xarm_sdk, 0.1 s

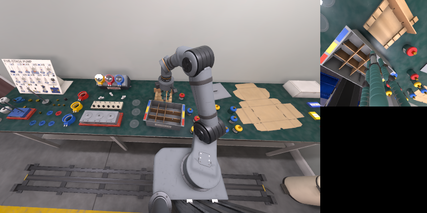R 540 131 126, -1 0 -100, 99 -17 -1, 30. Base. Head 0 54. Camera 13 169 765, 58 0 -81, 0 -100 0
arm.set_servo_cartesian([539.5, 130.6, 126.0, -179.4, 0.2, 80.2])
arm.set_gripper_position(199)
base.move(0.0, 0.0, 0.0)
head.move(0.0, 54.4)

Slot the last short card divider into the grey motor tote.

arm.set_servo_cartesian([568.5, 131.6, 126.0, -179.8, 0.1, 70.7])
head.move(-0.1, 54.4)
